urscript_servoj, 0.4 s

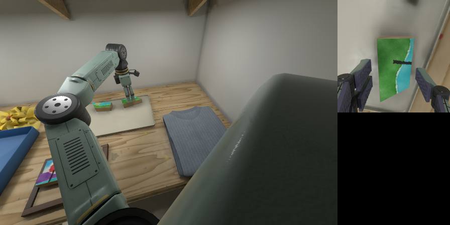R joints 1 103 90 57 79 97 49, 789 -334 64, 1 -1 -100, 95 -32 1, 64. Torso joints 555. Base. Camera 212 -61 489, 49 -53 -69, -73 -68 0
servoj([0.0224, 1.8046, 1.5671, 0.9988, 1.3746, 1.6876, 0.8588])
rq_move(120)
set_torso([0.555])
set_base([0.000, 0.000, 0.0000])

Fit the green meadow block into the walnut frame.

servoj([0.0262, 1.7810, 1.5829, 1.0005, 1.3876, 1.6716, 0.8569])
